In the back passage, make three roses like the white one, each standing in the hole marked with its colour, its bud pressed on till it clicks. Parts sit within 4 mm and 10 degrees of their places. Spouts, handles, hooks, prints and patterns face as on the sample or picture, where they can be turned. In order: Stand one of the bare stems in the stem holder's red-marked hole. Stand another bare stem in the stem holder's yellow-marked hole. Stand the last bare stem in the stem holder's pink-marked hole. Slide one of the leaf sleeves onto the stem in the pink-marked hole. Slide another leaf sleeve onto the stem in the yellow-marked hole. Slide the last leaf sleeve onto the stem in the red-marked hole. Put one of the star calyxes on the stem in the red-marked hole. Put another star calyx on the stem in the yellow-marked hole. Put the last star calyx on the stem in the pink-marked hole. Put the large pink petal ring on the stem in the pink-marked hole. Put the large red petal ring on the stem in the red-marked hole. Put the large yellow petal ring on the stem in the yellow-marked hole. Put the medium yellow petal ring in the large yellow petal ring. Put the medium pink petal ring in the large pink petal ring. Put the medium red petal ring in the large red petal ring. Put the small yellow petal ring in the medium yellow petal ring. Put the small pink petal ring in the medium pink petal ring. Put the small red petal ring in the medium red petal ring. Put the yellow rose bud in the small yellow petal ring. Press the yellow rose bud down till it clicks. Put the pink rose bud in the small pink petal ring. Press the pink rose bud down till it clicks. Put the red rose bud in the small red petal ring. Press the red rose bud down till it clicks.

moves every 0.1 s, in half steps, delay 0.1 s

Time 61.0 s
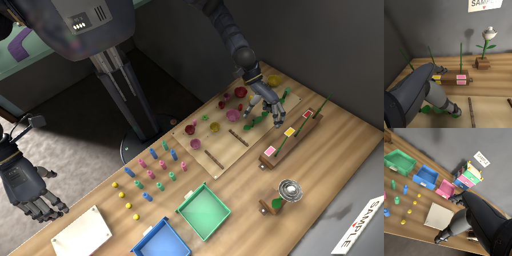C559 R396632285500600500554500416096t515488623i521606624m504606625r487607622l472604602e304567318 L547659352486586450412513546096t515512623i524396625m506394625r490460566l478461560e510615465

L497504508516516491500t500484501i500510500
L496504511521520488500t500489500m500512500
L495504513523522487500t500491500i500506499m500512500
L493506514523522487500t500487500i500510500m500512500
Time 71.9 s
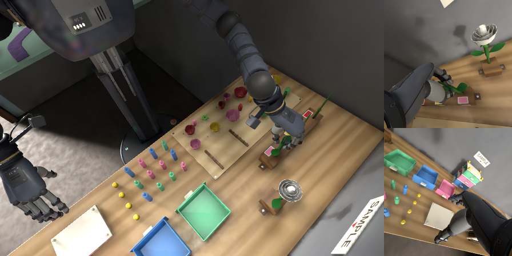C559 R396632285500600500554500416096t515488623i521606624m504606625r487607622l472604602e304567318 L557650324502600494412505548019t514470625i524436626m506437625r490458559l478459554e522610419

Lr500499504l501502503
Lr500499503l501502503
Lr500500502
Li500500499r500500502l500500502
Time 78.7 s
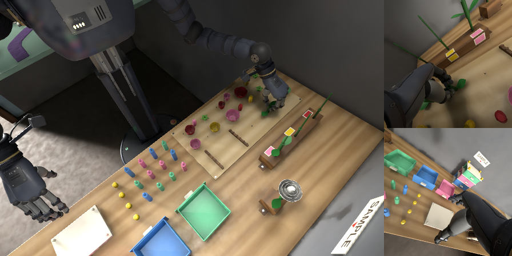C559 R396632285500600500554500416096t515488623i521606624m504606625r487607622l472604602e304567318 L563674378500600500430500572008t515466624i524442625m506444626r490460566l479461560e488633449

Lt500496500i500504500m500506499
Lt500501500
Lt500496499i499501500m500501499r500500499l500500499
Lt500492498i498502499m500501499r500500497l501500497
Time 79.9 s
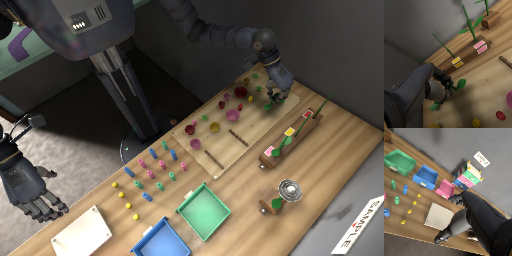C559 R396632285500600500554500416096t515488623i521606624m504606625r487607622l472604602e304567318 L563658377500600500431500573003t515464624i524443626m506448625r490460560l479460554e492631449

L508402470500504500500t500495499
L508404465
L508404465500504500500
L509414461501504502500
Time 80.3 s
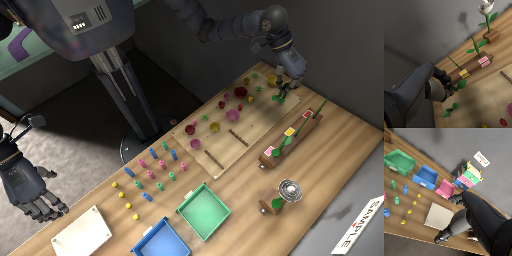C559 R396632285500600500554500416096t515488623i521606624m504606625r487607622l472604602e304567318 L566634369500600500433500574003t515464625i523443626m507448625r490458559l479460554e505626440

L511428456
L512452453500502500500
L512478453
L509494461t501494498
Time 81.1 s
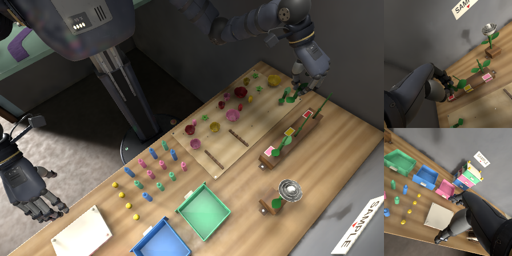C559 R396632285500600500554500416096t515488623i521606624m504606625r487607622l472604602e304567318 L569623355500600500435500576003t515464624i524443626m507448625r490458559l479460554e515619426

hold
L500500500
hold
hold
L500500500
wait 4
L502500499
L506500495
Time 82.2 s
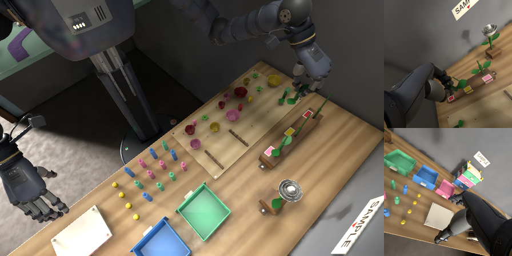C559 R396632285500600500554500416096t515488623i521606624m504606625r487607622l472604602e304567318 L570623354500600500434500576003t515464624i524443626m507448625r490458559l479459554e515618425

L515500484498498501500
L522500477
L529502472496498502500
L533502467496498502500
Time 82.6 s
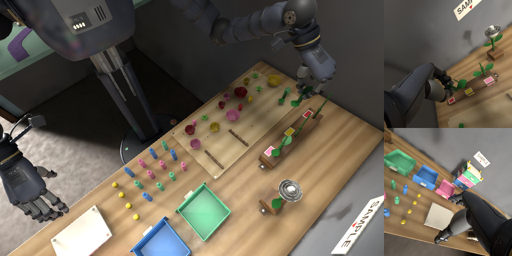C559 R396632285500600500554500416096t515488623i521606624m504606625r487607622l472604602e304567318 L573623350499600499434500575003t515464624i524443626m507448625r490458559l479459554e517616421

L532504468496498502500
L525506473t501494498r500500499
L517508484t501493498l500500499
L507510492497500499500
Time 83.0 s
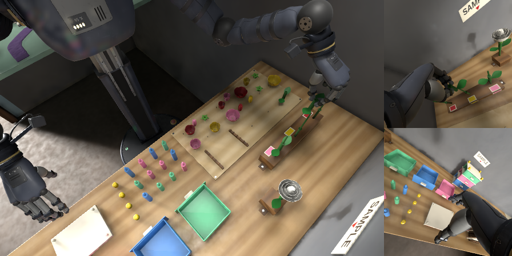C559 R396632285500600500554500416096t515488623i521606624m504606625r487607622l472604602e304567318 L579624344498600497433501574003t515464624i524443626m507448625r490458559l479459554e518613416

L503508497
L500506500
hold
L500502500
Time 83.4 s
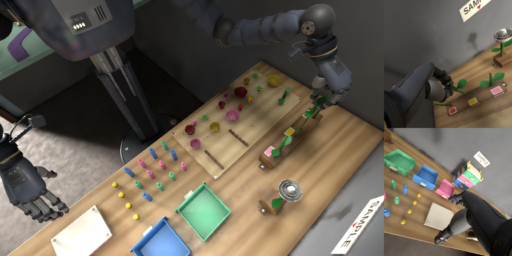C559 R396632285500600500554500416096t515488623i521606624m504606625r487607622l472604602e304567318 L580626343498600496433502574003t515464624i524443626m507448625r490458558l478459553e518613416

hold
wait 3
L501502502
L501504502
L500506500
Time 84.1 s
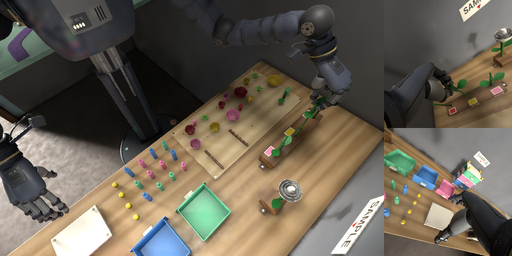C559 R396632285500600500554500416096t515488623i521606624m504606625r487607622l472604602e304567318 L580626343498600496433502574003t515464624i524443626m507448625r490458558l478459553e518614416

L500510500
L500514500
L500524500
L498536501
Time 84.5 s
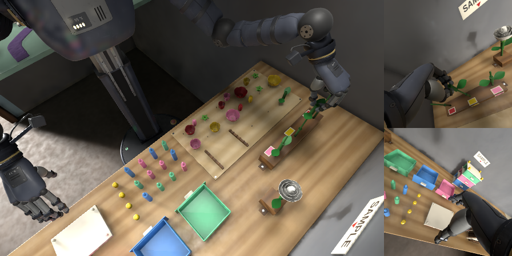C559 R396632285500600500554500416096t515488623i521606624m504606625r487607622l472604602e304567318 L580628343498600496433502574003t515463624i524443626m507448625r490458558l478459553e517614417

L499552503
L501564502
L500570500
L498568501
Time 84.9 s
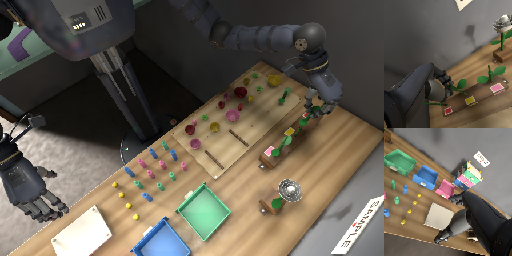C559 R396632285500600500554500416096t515488623i521606624m504606625r487607622l472604602e304567318 L580641343498600496433502574003t515463624i524443626m507448625r490458558l478459553e514618419

L498550501
L500532500
L500514500
hold
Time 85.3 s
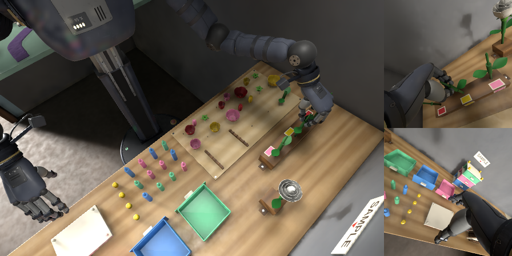C559 R396632285500600500554500416096t515488623i521606624m504606625r487607622l472604602e304567318 L580651343498600496433502574003t515463624i524443626m507448625r490458558l478459553e512620420

L500500500
hold
hold
Lt501495499i500504499
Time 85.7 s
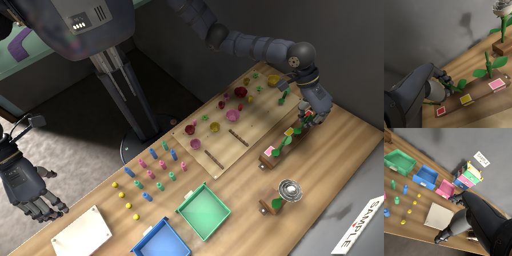C559 R396632285500600500554500416096t515488623i521606624m504606625r487607622l472604602e304567318 L580651343498600496433502574003t515464624i524443626m507448625r490458558l478459553e512620420

Lt500498500i500501500
Lt500501500i500499500m500499500
Lt500502500i499498500m500497500
Lt500503500i499497500m500496500
Lt500504500i500496500m500495500
Lt500507500i500493499m500489500r500501503l500501502
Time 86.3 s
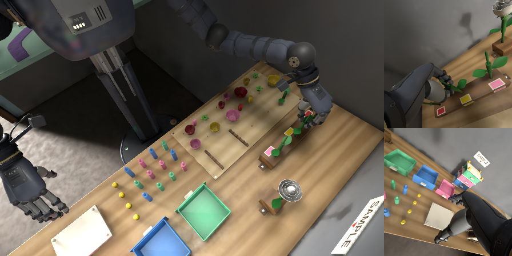C559 R396632285500600500554500416096t515488623i521606624m504606625r487607622l472604602e304567318 L580651343498600496433502574009t515466625i523440626m507445625r490458558l478459553e512620420

Lt500505500i500495499r500501504l500501504
hold
Lr500500504l500500503
L500496500
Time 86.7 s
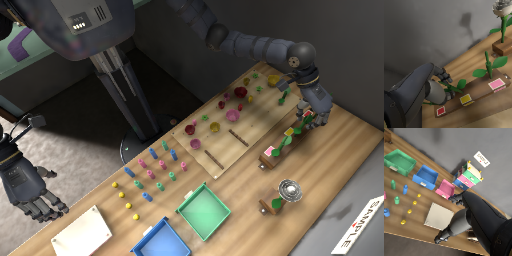C559 R396632285500600500554500416096t515488623i521606624m504606625r487607622l472604602e304567318 L580651343498600496433502574021t515471624i523435625m507435625r490459562l478460556e512620420

L500482500l500500502
L500462500r500500502
L501434502
L498412505l501501501
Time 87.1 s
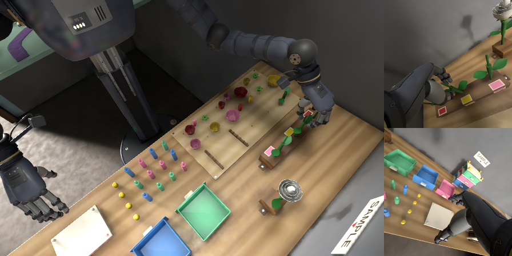C559 R396632285500600500554500416096t515488623i521606624m504606625r487607622l472604602e304567318 L580645343498600496433502574022t515472625i523434625m507435625r490459565l478460558e513618419

L482418523l501501501
L468442545501498502500e495510528
L473490571503494501500e481526550
L487534587503490501500e470534569
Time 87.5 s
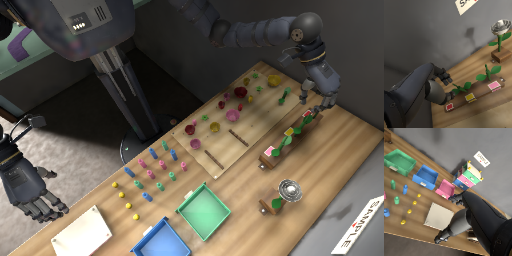C559 R396632285500600500554500416096t515488623i521606624m504606625r487607622l472604602e304567318 L576630350499600496432502573022t515472625i523434625m507435625r490459566l479461559e513620425

L503560593503488501500
L515566590502486499500
L520570588502486499500
L522570587504486500500
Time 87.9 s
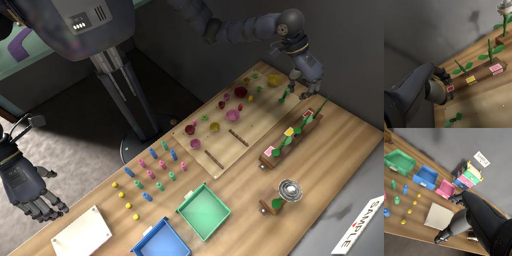C559 R396631285500600500554500416096t515488623i521606624m504606625r487607622l472604602e304567318 L577643370499600498425501566022t515472625i523434625m507435625r490459566l479461559e506626440

L521568585504484500500
L520564583502486499500
L515558572502490499500
L513548558
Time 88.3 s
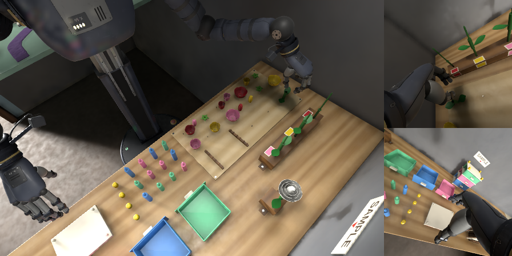C559 R396632285500600500554500416096t515488623i521606624m504606625r487607622l472604602e304567318 L581657388499600499419500558022t515472625i523434625m507435625r490459566l479461559e499628450

L508534538
L505518520
L501508508
L501502502
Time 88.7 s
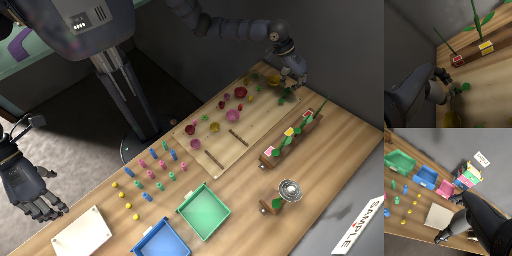C559 R396632285500600500554500416096t515488623i521606624m504606625r487607622l472604602e304567318 L582664395500600500418500558022t515472625i523434625m507435625r490459566l479461559e498628453

hold
hold
hold
L502510499
L501524497
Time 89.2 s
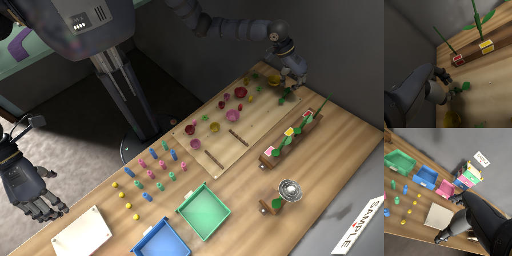C559 R396632285500600500554500416096t515488623i521606624m504606625r487607622l472604602e304567318 L582664395500600500418500558022t515472625i523434625m507435625r490459566l479461559e498628453

L501536497
L501540497
L502536499
L500526500
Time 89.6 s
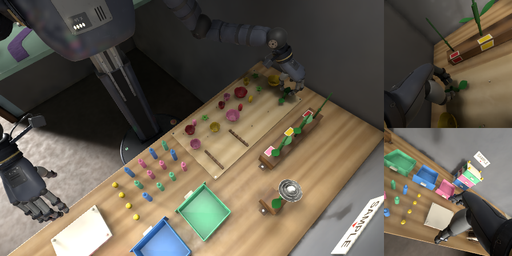C559 R396632285500600500554500416096t515488623i521606624m504606625r487607622l472604602e304567318 L583672395499600500418500558022t515472625i523434625m507435625r490459566l479461559e497629451

L500512500
hold
hold
Lt500495500i500504500m500504500
L500500500500498500500t500494500m500505500
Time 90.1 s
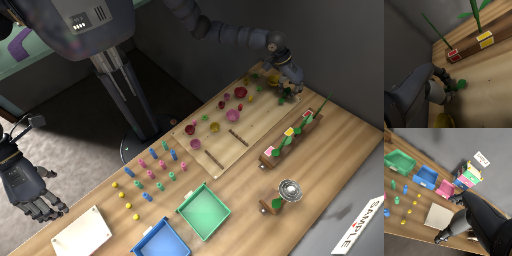C559 R396632285500600500554500416096t515488623i521606624m504606625r487607622l472604602e304567318 L583674395500600500418500558022t515472625i523434625m507435625r490459566l479461559e496629451

Li500504500m500505500
Lt500495500i500505500m500505500
Lt500495500i500505500m500505500
Lt500495500i500505500m500505500
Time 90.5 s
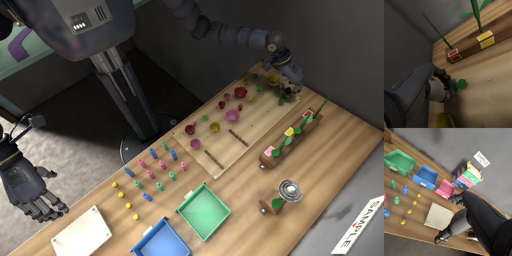C559 R396632285500600500554500416096t515488623i521606624m504606625r487607622l472604602e304567318 L583674395500600500418500557008t515465625i523441625m507442626r490459566l479461559e496629451

Lt500499500i500505500m500501500
Lt500498499i500501500m499502499
Lt501493497i500502499m499503498r500500499l500500499
Lt501491497m499504498r500500497l500500497
